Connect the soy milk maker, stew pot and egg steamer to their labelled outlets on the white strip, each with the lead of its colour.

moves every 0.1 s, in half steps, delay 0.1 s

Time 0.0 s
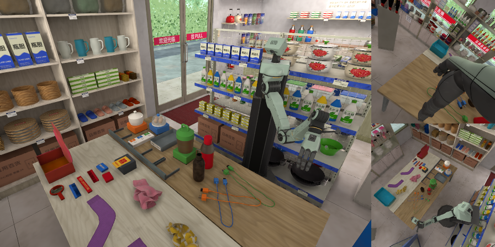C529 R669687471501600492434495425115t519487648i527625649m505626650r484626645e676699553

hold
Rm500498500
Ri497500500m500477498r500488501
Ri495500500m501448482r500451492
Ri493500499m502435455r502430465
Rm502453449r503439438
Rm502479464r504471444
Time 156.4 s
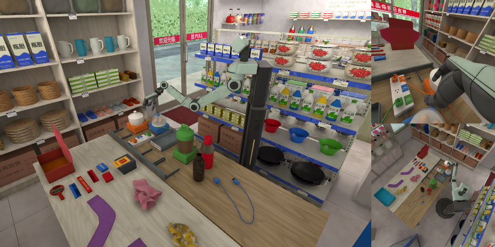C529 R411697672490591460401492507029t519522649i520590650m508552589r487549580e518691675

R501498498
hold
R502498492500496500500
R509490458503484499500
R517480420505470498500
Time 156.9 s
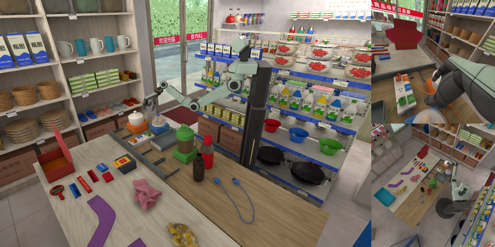C529 R411697670493591460400493503029t519522649i520590650m508552589r487549580e518690675

R521476402507464499500
R522478400507464499500
R522480400507464499500
R522482400507464499500
R526484397507464499500
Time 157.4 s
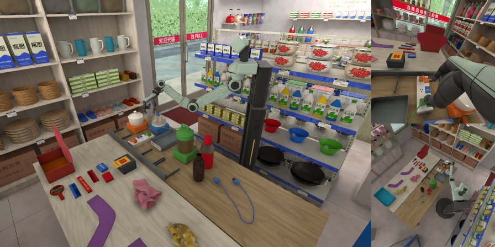C529 R418691643506594466405495469029t519522649i520590650m508552589r487549580e513687666

R526486397509464500500
R528486396508462502500
R528486396506464501500
R530490397507464499500
R531492395507464499500
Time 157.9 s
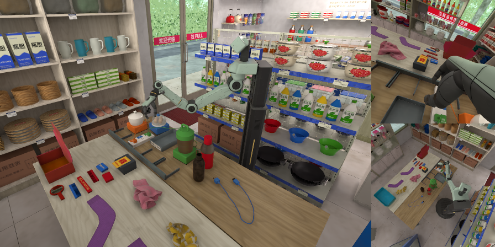C529 R426687615516596478422499438029t519522649i520590650m508552589r487549580e509683652

R533492396506464501500
R535494397506466501500
R536496398507466499500
R538496399507466499500
R541498398506466501500
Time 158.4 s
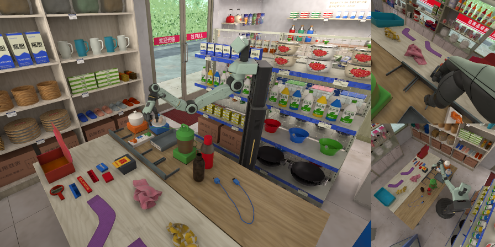C529 R436686586522597492448505415029t519522649i520590650m508552589r487549580e507676635

R543500399504466500500
R546500400504466500500
R547500403505466503500
R551502405505466503500
R555502406505468503500
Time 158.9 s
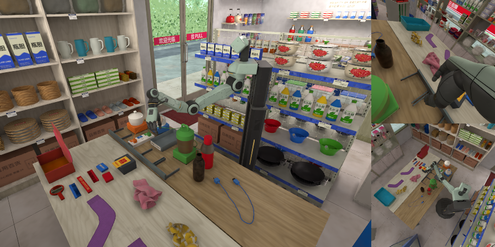C529 R448686558521598505479510403029t519522649i520590650m508552589r487549580e508669616

R558504408505468503500
R562506410505466503500
R565510413505466504500
R566512416504466506500
R571514418505466504500
